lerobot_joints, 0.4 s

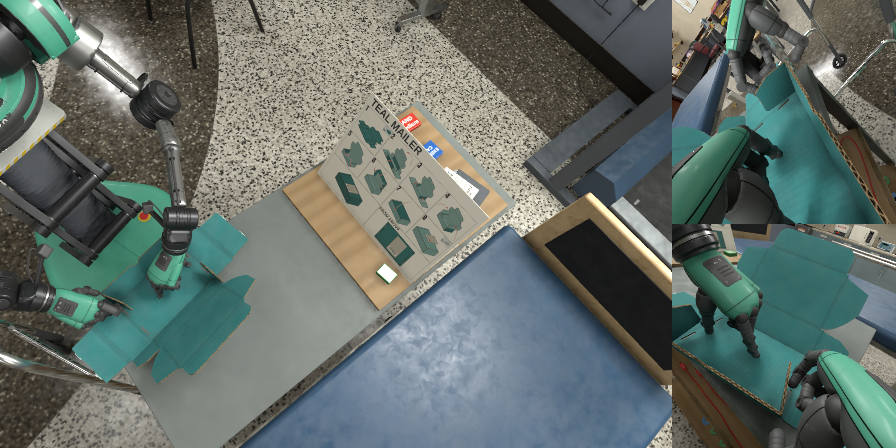R joints 16 66 -39 126 31 -41 64, 430 -160 38, 4 38 -92, 100 5 7, 30, tips 16 15 108, 16 78 108, 6 43 74, -10 40 66, -21 39 60. L joints 49 15 -50 78 65 -68 -57, 514 -37 15, 14 -1 -99, 5 100 0, 62, tips 14 6 124, 14 -95 126, 7 -45 63, -10 -43 56, -22 -42 51. Torso joints 238. Base. Camera 910 -120 1141, -11 37 -92, 84 53 12
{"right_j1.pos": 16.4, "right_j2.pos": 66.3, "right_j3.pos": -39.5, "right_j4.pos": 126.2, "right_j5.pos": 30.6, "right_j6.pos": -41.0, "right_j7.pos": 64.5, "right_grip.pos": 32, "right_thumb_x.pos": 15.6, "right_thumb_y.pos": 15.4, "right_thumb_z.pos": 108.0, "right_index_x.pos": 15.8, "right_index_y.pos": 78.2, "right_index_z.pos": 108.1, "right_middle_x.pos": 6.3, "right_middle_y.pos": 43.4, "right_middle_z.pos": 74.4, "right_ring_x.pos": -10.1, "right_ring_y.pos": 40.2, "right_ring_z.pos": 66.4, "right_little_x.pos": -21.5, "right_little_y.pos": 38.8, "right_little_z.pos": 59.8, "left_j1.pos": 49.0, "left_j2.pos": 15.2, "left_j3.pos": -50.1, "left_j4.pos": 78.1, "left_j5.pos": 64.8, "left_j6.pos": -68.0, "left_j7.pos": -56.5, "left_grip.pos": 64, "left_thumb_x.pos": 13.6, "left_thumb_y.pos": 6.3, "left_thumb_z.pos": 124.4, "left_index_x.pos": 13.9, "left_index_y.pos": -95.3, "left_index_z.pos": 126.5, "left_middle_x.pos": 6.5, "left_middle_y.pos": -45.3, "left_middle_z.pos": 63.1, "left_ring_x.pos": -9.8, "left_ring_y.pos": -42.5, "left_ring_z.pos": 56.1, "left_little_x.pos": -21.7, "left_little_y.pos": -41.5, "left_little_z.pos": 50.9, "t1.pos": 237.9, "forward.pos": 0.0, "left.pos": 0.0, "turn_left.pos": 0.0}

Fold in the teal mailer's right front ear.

{"right_j1.pos": 15.4, "right_j2.pos": 60.2, "right_j3.pos": -39.9, "right_j4.pos": 123.8, "right_j5.pos": 22.9, "right_j6.pos": -39.7, "right_j7.pos": 65.4, "right_grip.pos": 26, "right_thumb_x.pos": 16.6, "right_thumb_y.pos": 19.4, "right_thumb_z.pos": 106.0, "right_index_x.pos": 16.8, "right_index_y.pos": 74.2, "right_index_z.pos": 107.1, "right_middle_x.pos": 6.3, "right_middle_y.pos": 43.4, "right_middle_z.pos": 74.5, "right_ring_x.pos": -10.1, "right_ring_y.pos": 40.1, "right_ring_z.pos": 66.6, "right_little_x.pos": -21.5, "right_little_y.pos": 38.7, "right_little_z.pos": 59.9, "left_j1.pos": 48.9, "left_j2.pos": 14.6, "left_j3.pos": -50.6, "left_j4.pos": 76.0, "left_j5.pos": 64.5, "left_j6.pos": -67.5, "left_j7.pos": -57.3, "left_grip.pos": 48, "left_thumb_x.pos": 15.4, "left_thumb_y.pos": -4.6, "left_thumb_z.pos": 126.2, "left_index_x.pos": 15.7, "left_index_y.pos": -91.3, "left_index_z.pos": 127.3, "left_middle_x.pos": 6.6, "left_middle_y.pos": -45.4, "left_middle_z.pos": 63.1, "left_ring_x.pos": -9.9, "left_ring_y.pos": -42.7, "left_ring_z.pos": 55.9, "left_little_x.pos": -21.4, "left_little_y.pos": -41.2, "left_little_z.pos": 51.2, "t1.pos": 237.3, "forward.pos": 0.0, "left.pos": 0.0, "turn_left.pos": 0.0}
